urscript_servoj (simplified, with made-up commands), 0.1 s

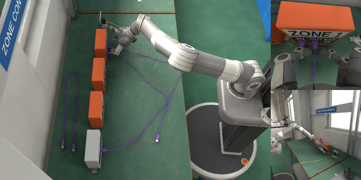R joints -15 60 -64 94 86 63 -18, 764 -264 906, 63 -2 -77, 4 -100 5, 23, tips 0 -24 158, 30 124 158, 0 22 160, -30 124 157. Torso joints 704. Camera 547 765 2192, 4 -50 -87, -100 -8 1
servoj([-0.2679, 1.0491, -1.1098, 1.6443, 1.5001, 1.1036, -0.3195])
rq_move(217)
set_thumb([0.000, -0.024, 0.158])
set_index([0.030, 0.124, 0.158])
set_middle([0.000, 0.022, 0.160])
set_ring([-0.030, 0.124, 0.157])
set_torso([0.704])

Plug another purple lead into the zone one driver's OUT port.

servoj([-0.2917, 1.0014, -1.1395, 1.6865, 1.4613, 1.1187, -0.3316])
rq_move(219)
set_thumb([0.000, -0.023, 0.158])
set_index([0.030, 0.125, 0.157])
set_ring([-0.030, 0.123, 0.158])
